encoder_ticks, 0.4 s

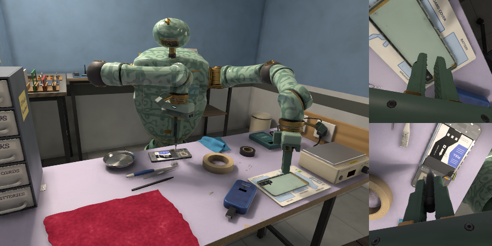R joints 117 10 -90 91 -119 112 -98, 520 14 100, 1 -1 -100, -60 -80 0, 11. L joints 127 34 -124 57 -92 85 59, 712 343 71, 13 2 -99, 91 -40 11, 12. Torso joints 140. Base. Camera 1282 -34 419, -94 9 -34, 8 100 5
3384,2157,1026,3087,689,3324,932,11,3495,2432,636,2701,997,3020,2720,12,140,0,0,2048

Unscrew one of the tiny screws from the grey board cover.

3333,2145,1089,3075,595,3404,1496,0,3496,2432,636,2703,997,3020,2720,12,139,0,0,2048
